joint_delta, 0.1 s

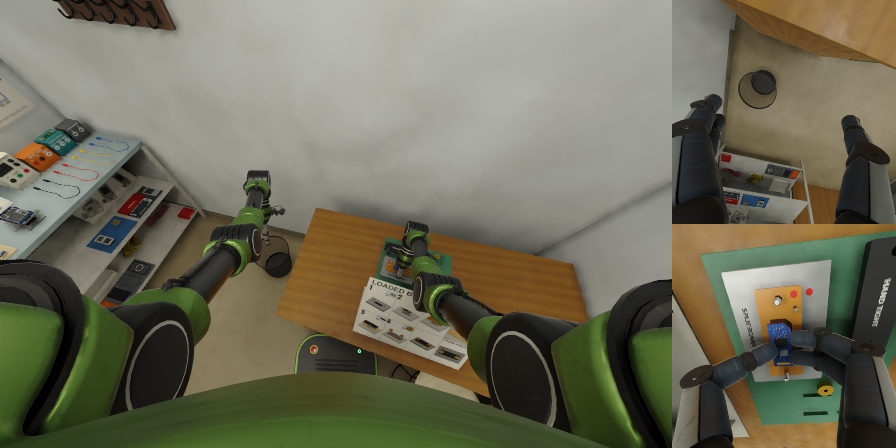R joints 9 22 42 6 -104 8, 474 -274 38, -1 0 -100, 95 -31 -1, 12, tips 0 -15 129, 12 13 130, -12 13 130. L joints 8 39 37 -6 -116 -9, 596 305 170, 0 0 -100, -100 0 0, 126, tips 0 75 145, 12 -74 147, -12 -74 147. Torso joints 788. Base. Camera 104 2 1028, 52 2 -86, 3 -100 0

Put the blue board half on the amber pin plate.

R507518460510517489488t500504498i500497498m500497498 L500503493500504501500 B500500500
